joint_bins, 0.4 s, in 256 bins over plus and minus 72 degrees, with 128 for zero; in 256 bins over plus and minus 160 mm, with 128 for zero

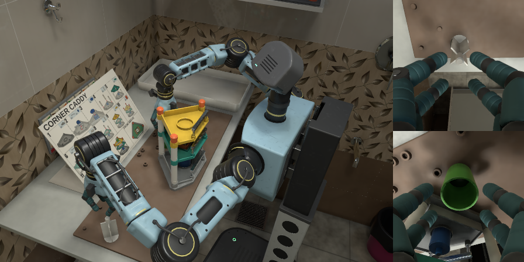R joints 117 9 -108 81 -61 82 -14, 469 15 120, 0 0 -100, -18 -98 0, 54, tips 19 -35 131, 19 35 131, -19 35 131, -19 -35 131. L joints 127 93 -103 107 96 -114 26, 362 461 158, 0 -1 -100, -99 -17 0, 24, tips 19 20 131, 19 -20 131, -19 -20 131, -19 20 131. Torso joints 612. Base. Camera -134 835 904, 38 -68 -63, -85 -52 4

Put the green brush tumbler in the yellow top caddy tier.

128 128 128 128 128 128 128 125 128 128 128 128 128 128 128 128 128 128 128 128 126 131 128 127 125 130 123 56 128 128 128 128 128 128 128 128 128 128 128 128 128 128 128 128
